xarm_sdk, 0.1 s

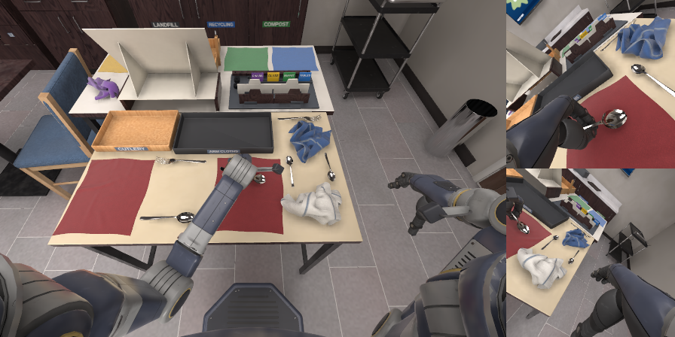R 319 -359 222, 0 0 -100, 100 0 0, 96, tips 15 -12 123, 21 106 124, 4 106 125, -13 107 122, -28 104 102. L 509 24 48, 0 0 -100, -100 -6 0, 0, tips 15 -45 123, 21 -53 126, 4 -51 124, -12 -47 122, -28 -50 109. Base. Head 0 56. Camera 104 -1 706, 56 0 -83, 0 -100 0
right.set_servo_cartesian([319.0, -358.8, 221.6, -179.9, -0.1, 90.0])
right.set_gripper_position(850)
right.move_thumb(14.9, -12.0, 123.1)
right.move_index(21.1, 105.6, 124.2)
right.move_middle(3.9, 106.3, 125.3)
right.move_ring(-12.5, 106.7, 121.6)
right.move_little(-28.2, 104.3, 102.2)
left.set_servo_cartesian([509.1, 23.6, 48.1, 179.8, 0.1, -86.4])
left.set_gripper_position(0)
left.move_thumb(14.5, -45.4, 122.7)
left.move_index(20.7, -53.1, 125.8)
left.move_middle(4.4, -51.2, 124.3)
left.move_ring(-12.4, -47.3, 121.9)
left.move_little(-27.6, -49.5, 109.4)
base.move(0.0, 0.0, 0.0)
head.move(0.0, 56.1)

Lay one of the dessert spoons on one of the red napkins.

right.set_servo_cartesian([319.0, -358.8, 221.6, -179.9, 0.0, 90.0])
left.set_servo_cartesian([508.0, 18.9, 47.5, 179.8, 0.1, -86.4])
left.move_thumb(17.1, -57.0, 117.8)
left.move_index(19.9, -43.7, 122.2)
left.move_middle(3.8, -48.7, 123.0)
left.move_ring(-12.4, -47.2, 121.9)
left.move_little(-27.5, -49.5, 109.4)
base.move(-0.2, 0.2, 0.0)
